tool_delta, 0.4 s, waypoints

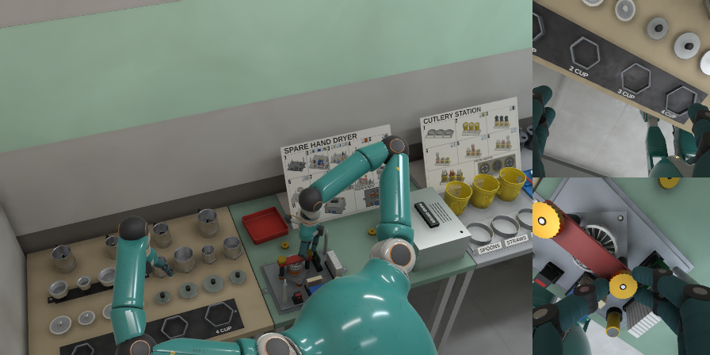R 119 1371 1145, 0 100 1, 44 -1 90, 22, tips 0 -20 145, 12 18 147, -12 19 147. L -340 1261 929, 0 100 0, 74 0 68, 126, tips 0 75 145, 12 -74 147, -12 -74 147. Base. Camera 2346, -1 68 74, 100 1 0

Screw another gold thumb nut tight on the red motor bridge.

R499500500500500401503t500499500i500502500m500502500 L500500500 B500500500
